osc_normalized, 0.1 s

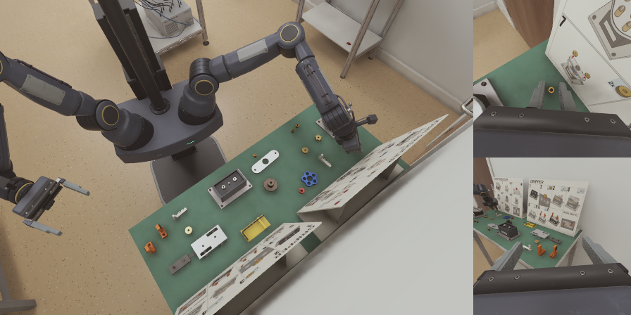R 406 -313 213, 68 71 -20, 73 -67 11, 110. L 518 624 33, 28 53 -80, 89 -46 0, 25. Base. Camera 777 54 890, -43 15 -89, 41 91 -4

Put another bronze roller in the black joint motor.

[0.000, 0.000, 0.000, 0.000, 0.000, 0.000, -1.00, 0.000, 0.000, -0.021, 0.000, 0.000, 0.000, 0.55, 0.000, 0.000, 0.000]
